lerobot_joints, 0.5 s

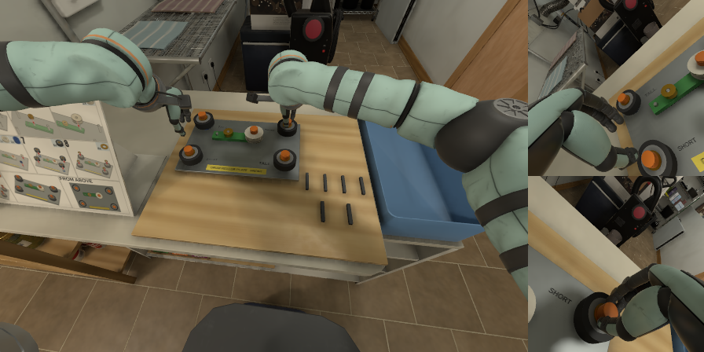R joints 100 26 -75 72 82 -95 109, 650 12 67, 0 0 -100, 98 -18 0, 14, tips 13 26 104, 18 53 105, 3 51 105. L joints 106 85 -85 124 91 -85 104, 529 249 138, 1 0 -100, -98 -17 -1, 33, tips 13 -17 104, 18 -62 105, 3 -62 106. Torso joints 163. Base. Head 7 42. Camera 195 12 445, 56 9 -82, 12 -99 -3
{"right_j1.pos": 100.2, "right_j2.pos": 26.2, "right_j3.pos": -75.4, "right_j4.pos": 71.6, "right_j5.pos": 82.0, "right_j6.pos": -95.0, "right_j7.pos": 109.2, "right_grip.pos": 17, "right_thumb_x.pos": 12.7, "right_thumb_y.pos": 25.6, "right_thumb_z.pos": 104.4, "right_index_x.pos": 17.6, "right_index_y.pos": 53.3, "right_index_z.pos": 105.5, "right_middle_x.pos": 3.5, "right_middle_y.pos": 51.1, "right_middle_z.pos": 105.4, "left_j1.pos": 106.2, "left_j2.pos": 84.7, "left_j3.pos": -85.0, "left_j4.pos": 124.0, "left_j5.pos": 91.2, "left_j6.pos": -85.0, "left_j7.pos": 104.2, "left_grip.pos": 41, "left_thumb_x.pos": 12.8, "left_thumb_y.pos": -16.7, "left_thumb_z.pos": 104.3, "left_index_x.pos": 18.2, "left_index_y.pos": -62.4, "left_index_z.pos": 105.3, "left_middle_x.pos": 3.0, "left_middle_y.pos": -62.1, "left_middle_z.pos": 105.6, "t1.pos": 163.1, "forward.pos": 0.0, "left.pos": 0.0, "turn_left.pos": 0.0, "pan.pos": 7.3, "tilt.pos": 41.8}

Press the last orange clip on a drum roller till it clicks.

{"right_j1.pos": 100.5, "right_j2.pos": 26.4, "right_j3.pos": -75.2, "right_j4.pos": 71.7, "right_j5.pos": 82.5, "right_j6.pos": -95.5, "right_j7.pos": 109.3, "right_grip.pos": 0, "right_thumb_x.pos": 14.4, "right_thumb_y.pos": 40.4, "right_thumb_z.pos": 99.6, "right_index_x.pos": 17.0, "right_index_y.pos": 43.4, "right_index_z.pos": 102.3, "right_middle_x.pos": 3.7, "right_middle_y.pos": 46.5, "right_middle_z.pos": 103.2, "left_j1.pos": 106.2, "left_j2.pos": 84.8, "left_j3.pos": -85.0, "left_j4.pos": 124.1, "left_j5.pos": 91.1, "left_j6.pos": -85.0, "left_j7.pos": 104.3, "left_grip.pos": 41, "left_thumb_x.pos": 12.8, "left_thumb_y.pos": -16.8, "left_thumb_z.pos": 104.3, "left_index_x.pos": 18.6, "left_index_y.pos": -62.3, "left_index_z.pos": 105.5, "left_middle_x.pos": 3.0, "left_middle_y.pos": -62.2, "left_middle_z.pos": 105.6, "t1.pos": 163.4, "forward.pos": 0.0, "left.pos": 0.0, "turn_left.pos": 0.0, "pan.pos": 7.3, "tilt.pos": 41.9}
